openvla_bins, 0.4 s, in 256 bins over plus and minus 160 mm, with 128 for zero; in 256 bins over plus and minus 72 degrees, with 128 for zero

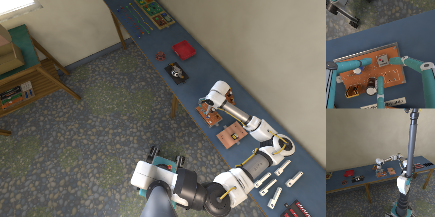R 309 4 1015, 0 37 93, 23 -90 36, 44, tips 0 -28 200, 24 14 200, -24 14 200. Base. Camera 1009, 0 -37 -93

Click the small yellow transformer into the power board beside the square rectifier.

176 165 104 128 137 148 73 128 128 128 128 128 128 128 128 128 128 128 128
